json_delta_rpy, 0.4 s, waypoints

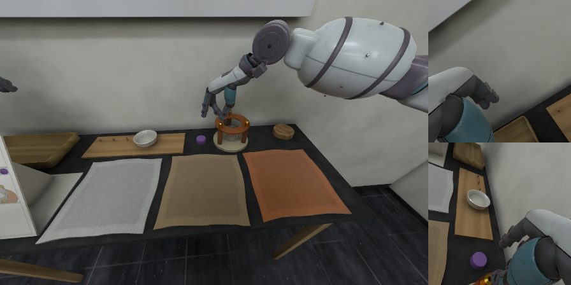R 704 -70 142, 1 0 -100, 49 87 0, 18, tips 23 55 152, 30 123 156, 6 62 154. L 659 557 259, 0 0 -100, -100 0 0, 119, tips 21 13 152, 30 -130 154, 6 -130 154. Base. Head -5 42. Camera 262 -7 414, 74 -6 -67, -9 -100 0

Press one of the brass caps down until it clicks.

{"right": {"grip": 0.05, "thumb": {"thumb_x": -0.4, "thumb_y": 4.7, "thumb_z": -1.5}, "index": {"index_x": -0.7, "index_y": -4.1, "index_z": 1.1}, "middle": {"middle_x": 0.6, "middle_y": -1.4, "middle_z": -0.4}}}
